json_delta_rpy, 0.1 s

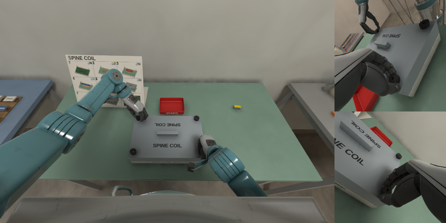R 306 -148 104, 0 0 -100, 100 -8 0, 22, tips 16 27 125, 24 63 126, 7 65 126. L 484 146 103, 0 1 -100, 44 90 1, 24, tips 15 -26 124, 24 -64 125, 7 -65 126. Base. Head 0 53. Camera 101 0 667, 60 0 -80, 0 -100 0

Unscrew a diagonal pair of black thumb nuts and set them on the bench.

{"right": {"position": {"x": -0.3, "y": 0.2, "z": -0.4}, "rotation": {"roll": 0.0, "pitch": 0.0, "yaw": 10.7}, "grip": 0.06, "thumb": {"thumb_x": 0.5, "thumb_y": 4.8, "thumb_z": -1.5}, "index": {"index_x": 0.0, "index_y": -2.4, "index_z": -0.4}, "middle": {"middle_x": -0.3, "middle_y": -2.4, "middle_z": -1.1}}, "left": {"rotation": {"roll": 0.0, "pitch": -0.2, "yaw": 10.5}, "grip": 0.20, "thumb": {"thumb_x": 0.4, "thumb_y": -4.0, "thumb_z": -1.0}, "middle": {"middle_x": -0.2, "middle_y": 2.7, "middle_z": -1.0}}}
